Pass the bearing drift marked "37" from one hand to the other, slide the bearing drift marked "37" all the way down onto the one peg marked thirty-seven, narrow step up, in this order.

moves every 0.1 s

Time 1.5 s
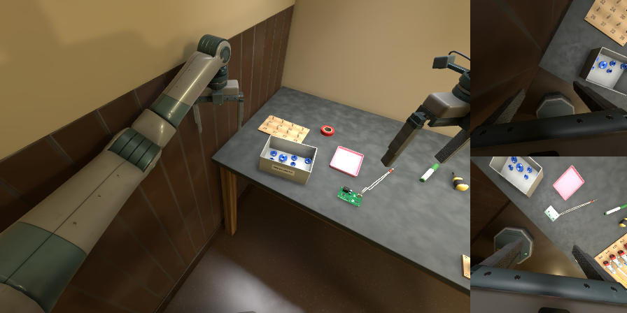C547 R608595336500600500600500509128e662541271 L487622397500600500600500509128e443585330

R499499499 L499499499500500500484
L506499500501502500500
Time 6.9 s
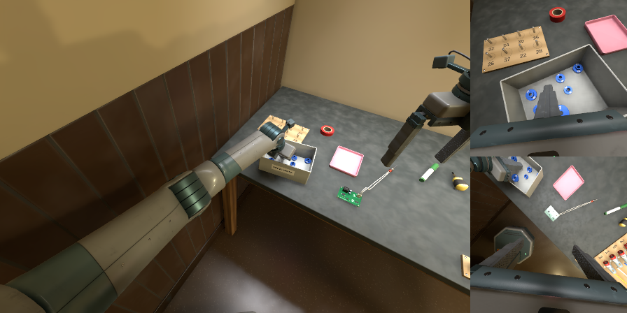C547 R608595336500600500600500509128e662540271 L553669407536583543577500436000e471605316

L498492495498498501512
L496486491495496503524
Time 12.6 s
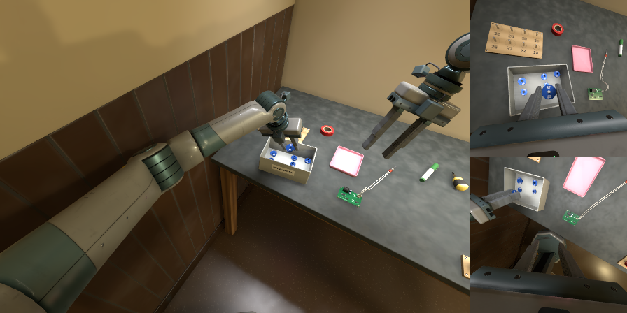C547 R597605354465593488590530470050e657541285 L554641395546584528585466460036e454593326

R481514531493518516500 L511487501502499474500
R481514532493518515500 L511487501502498474500e480530486
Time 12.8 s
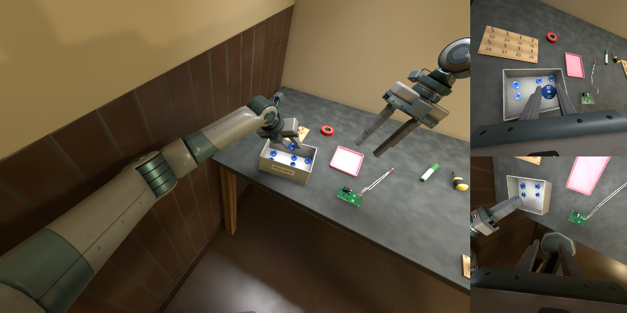C547 R594608359456589488584536460050e655541288 L556639395557577529580455460036e450598324

R481514532493518515500 L510486501503498474500
R481514532492518516500 L510486501503498475500
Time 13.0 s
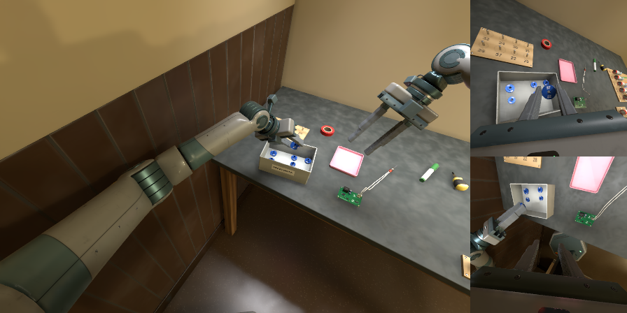C547 R591610364447584489576541450050e653543291 L558638395567568531574445460036e447603322

R481514532492518516500 L509486501503498475500
R482513532492518516500 L509486501503498474500
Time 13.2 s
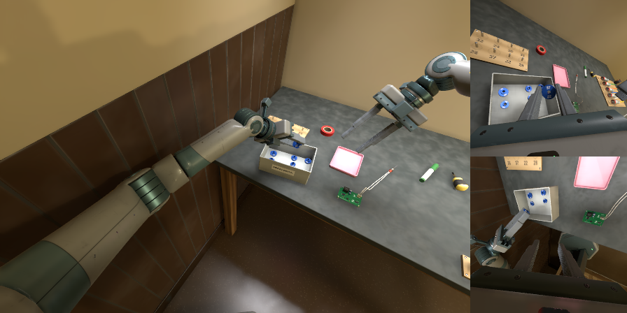C547 R588613369439579490567545441050e652545295 L560636396575557532566436460036e445608319

R482513533492518516500 L508486501503498474500
R482513533492518516500 L507486502503498474500
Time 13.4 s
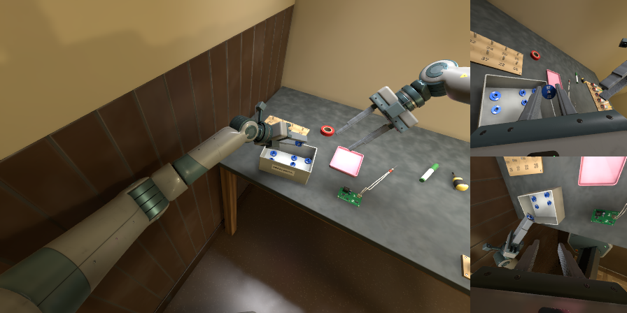C547 R585615375432573493557547433050e650548298 L562634396582546534557428460036e444613315

R481513533493518516500 L507485502503498474500
R482513533493518515500 L507485502502498474500
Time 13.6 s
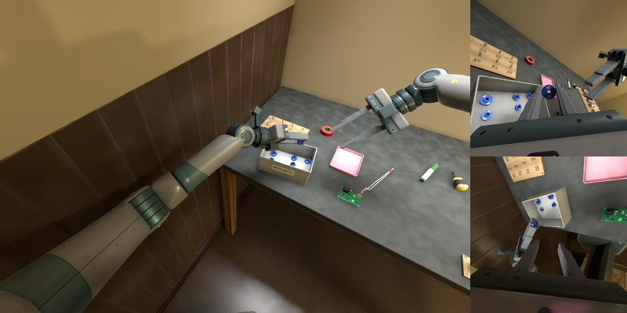C547 R582617380425566496546548426050e648551301 L563632396587533535546422459036e444618312

R483513533492518515500 L506485501502498475500
R484512533492518515500 L505485501502497476500
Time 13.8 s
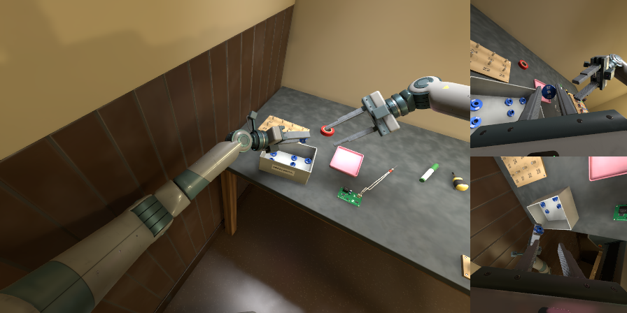C547 R580619386420560501535548420050e646555303 L564629397591521536536416458036e447622308

R485511531493516514500e484522518 L505486501503497477500
R488509525495514512500 L503488501502497481500
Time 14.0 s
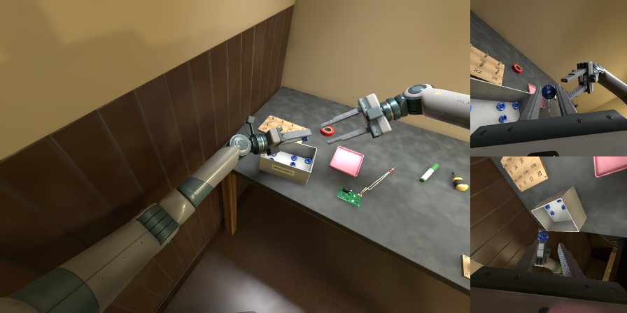C547 R577621391415553506523547415050e644559306 L565627397592509537525413458036e451626304

R490506518496510509500 L502491500502498485500
R494503510 L500494500
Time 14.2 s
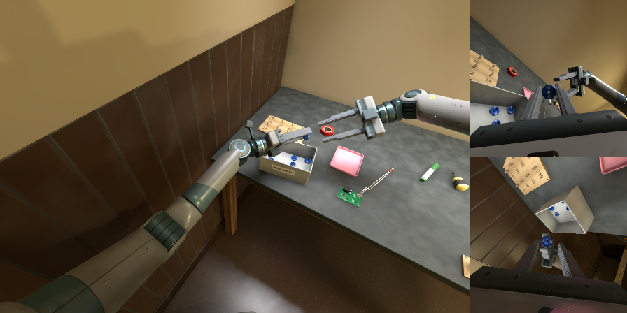C547 R576623394413548510515546412050e642561307 L566626397592500538518411457036e455629300

hold
R498499501500502501500 L499497499
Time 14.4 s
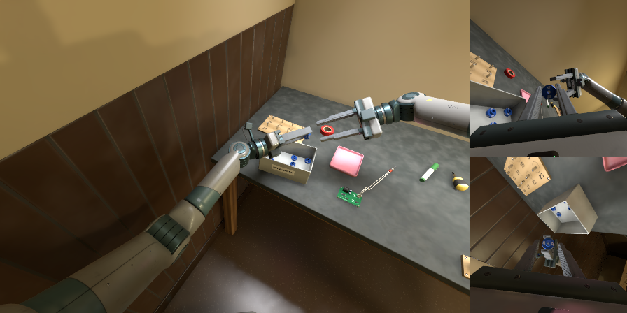C547 R575623396412546511512545412050e642562308 L566625398592497539515411457036e457629299

hold
R499499499
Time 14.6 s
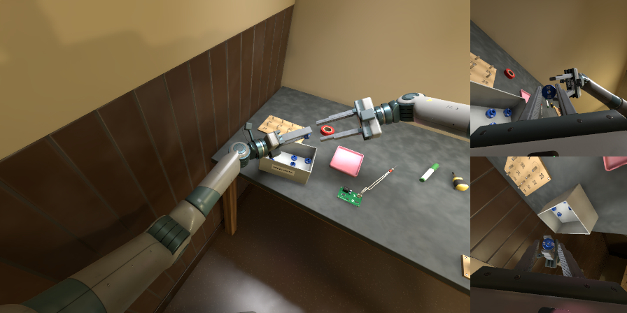C547 R575623396412546512511545411050e642562308 L566625398592496539515411457036e458629299

hold
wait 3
R498497497
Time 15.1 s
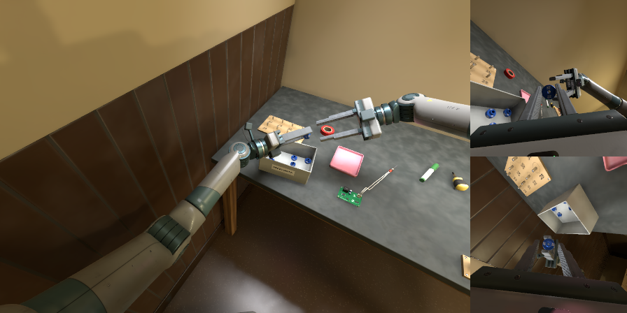C547 R575623396412546512511545411050e642562308 L566625398592496539515411457036e458629299

hold
R498497497
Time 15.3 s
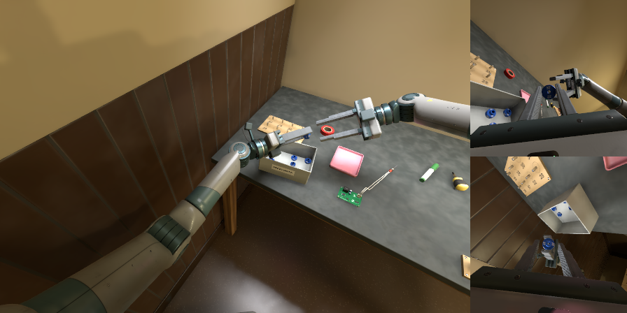C547 R575623396412546512511545411050e642562307 L566625398592496539515411457036e458629299

R498498498
hold
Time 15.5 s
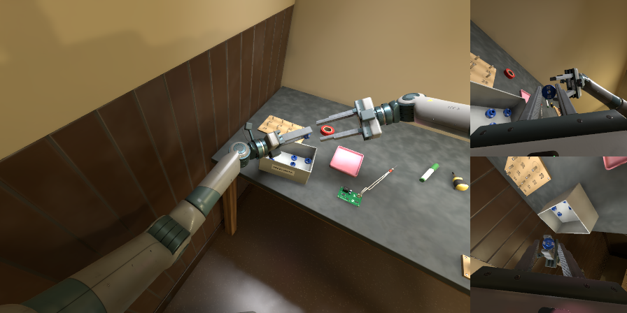C547 R575623396412546512511545411050e642562307 L566625398592496539515411457036e458629299

hold
R493501499
R487505500
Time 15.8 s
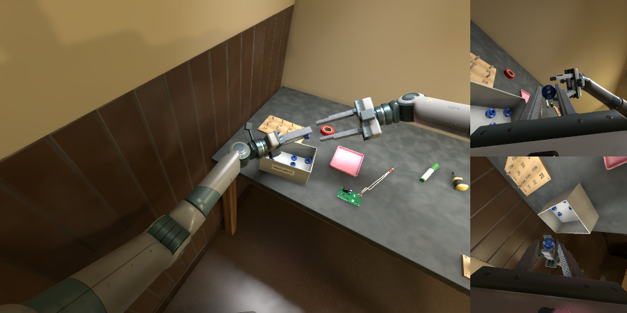C547 R574623396412546512511545411050e642562307 L566625398592496539515411457036e458629299

R481508500
R478509501
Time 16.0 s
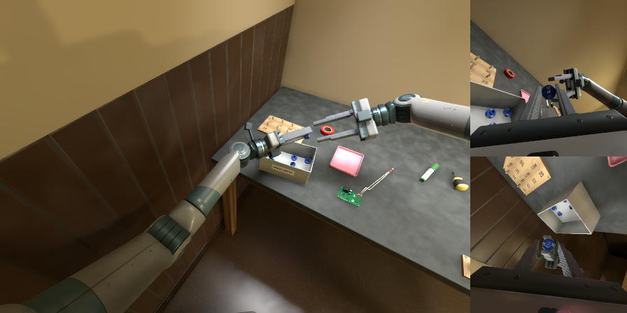C547 R572624396412546512511545411050e641562308 L566625398592496539515411457036e458629299

R479508501500501500500
R482507501
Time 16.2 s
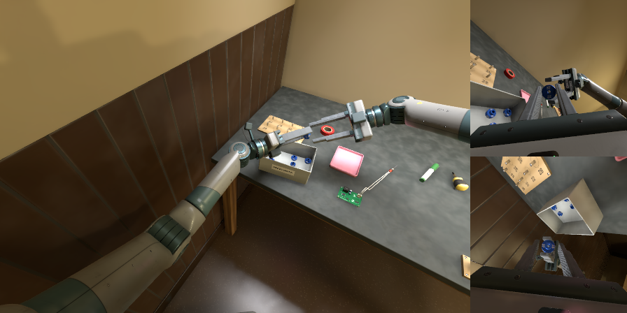C547 R568626396412546512511545411050e640563309 L566625398592496539515411457036e458629299

R488504500
hold
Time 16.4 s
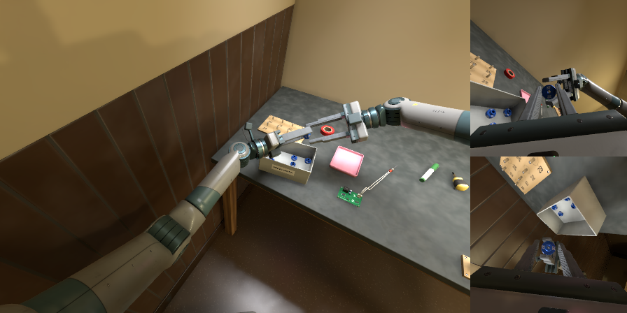C547 R566627397412546513511545411050e640564309 L566625398592496539515411457036e458629299

hold
R498499499500500500460
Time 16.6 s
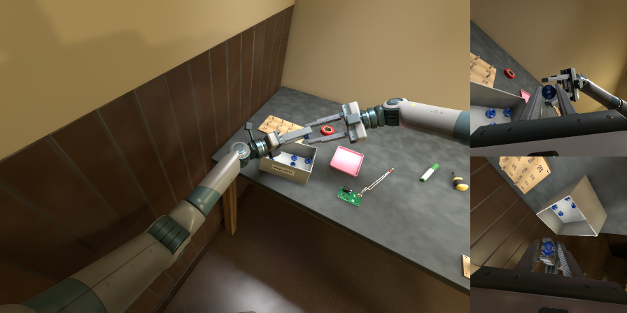C547 R566627397412546513511545411050e640564310 L566625398592496539515411457036e458629299

R499499499500500500460
R499499499500500500460
